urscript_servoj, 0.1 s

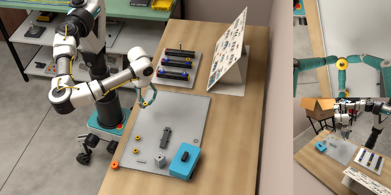R joints 81 65 -75 115 -93 96 -104, 429 -257 101, 1 0 -100, 89 -46 1, 20, tips 0 -16 198, 14 8 199, -14 8 198. Torso joints 356. Base. Camera 1021 -1274 1375, -34 60 -72, 91 40 -9
servoj([1.4215, 1.1419, -1.3176, 2.0041, -1.6154, 1.6790, -1.8095])
rq_move(226)
set_thumb([0.000, -0.016, 0.198])
set_index([0.014, 0.008, 0.199])
set_middle([-0.014, 0.008, 0.198])
set_torso([0.356])
set_base([0.000, 0.000, 0.0000])

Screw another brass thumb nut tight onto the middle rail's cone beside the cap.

servoj([1.4499, 0.9865, -1.3471, 2.0264, -1.6131, 1.6937, -1.9100])
rq_move(249)
set_thumb([0.000, -0.008, 0.196])
set_index([0.002, 0.000, 0.194])
set_middle([-0.002, 0.002, 0.194])
set_torso([0.355])
